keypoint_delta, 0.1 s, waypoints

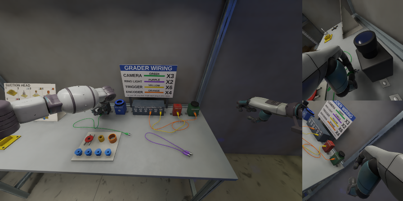R 522 390 421, 2 91 41, -44 -36 83, 16, tips 24 32 133, 26 84 135, 9 54 93. L -409 573 607, -1 100 5, 100 0 8, 0, tips 24 -42 133, 27 -69 135, 8 -55 79. Base. Camera 1492, 0 57 82, 100 0 0

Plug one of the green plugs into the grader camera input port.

R501500500500503496497499504t500499500i499500500m500500500 L499499505499500500499500500t502489495i502511494m500500500 B501500500
